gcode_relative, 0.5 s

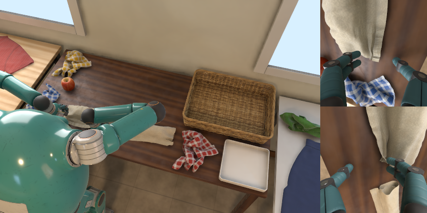R 308 -106 793, 28 1 -96, 96 3 28, 77, tips 0 -57 143, 12 37 147, -12 38 146. L 313 131 796, 29 0 -96, -96 -1 -29, 73, tips 0 53 144, 12 -37 147, -12 -37 146. Base. Camera -326 -588 2050, 56 15 -81, 28 -96 2

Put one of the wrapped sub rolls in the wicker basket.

T1 G91 G1 X10.8 Y-5.5 Z58.3 A-0.3 B10.4 C-0.4 S60.8
T1 M100 (thumb) 0.0 20.3 2.3
T2 G91 G1 X13.0 Y10.9 Z58.2 A-0.2 B10.4 C5.8 S60.4
T2 M100 (thumb) 0.0 -14.9 1.9
